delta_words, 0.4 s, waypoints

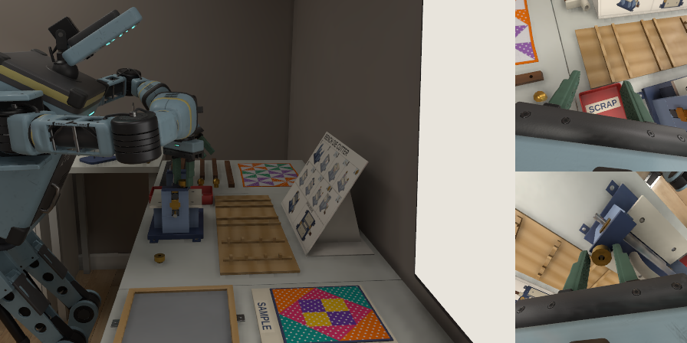R -201 383 1278, -1 100 0, -83 0 55, 35. L -173 385 1642, 67 71 -23, -33 1 -94, 61. Base. Camera 554, 1 26 96, 100 -2 0

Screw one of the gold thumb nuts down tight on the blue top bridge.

R right 1 ccw 3 close 15 L right 0 B500500500
